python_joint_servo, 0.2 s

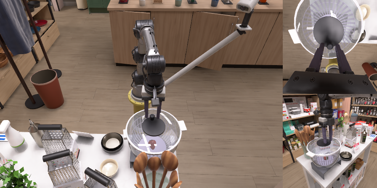R joints -5 12 5 75 0 88 -169, 409 38 247, 0 0 -100, -10 -100 0, 33. Camera 915 -9 828, -74 1 -68, 1 100 0
arm.servo_j([-0.091, 0.212, 0.084, 1.318, 0.003, 1.532, -2.953])
arm.gripper.move(0.033)

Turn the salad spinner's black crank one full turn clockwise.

arm.servo_j([-0.091, 0.206, 0.093, 1.334, 0.003, 1.511, -2.953])
